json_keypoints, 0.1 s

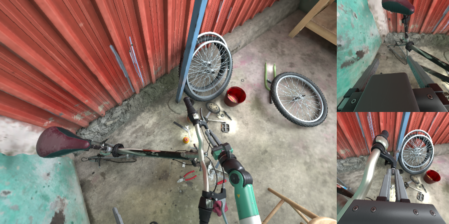R 308 -272 640, 85 -11 -52, -13 -99 0, 10. L 163 279 674, 68 33 -66, 44 -90 0, 80. Base. Camera 251 -23 1326, 33 -15 -93, -41 -91 0
{"right": {"points": [206.4, -258.9, 702.4, 310.2, -257.0, 640.4, 306.5, -286.4, 640.4]}, "left": {"points": [82.0, 239.4, 753.5, 184.9, 233.8, 674.2, 141.3, 323.8, 674.5]}, "base": [0.0, 0.0, 0.000]}

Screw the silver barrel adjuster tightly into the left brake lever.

{"right": {"points": [204.6, -274.2, 698.0, 310.6, -259.7, 642.1, 306.5, -284.9, 634.2]}, "left": {"points": [82.4, 239.7, 753.3, 185.2, 234.2, 674.0, 141.7, 324.2, 674.3]}, "base": [-0.1, -0.1, 0.000]}
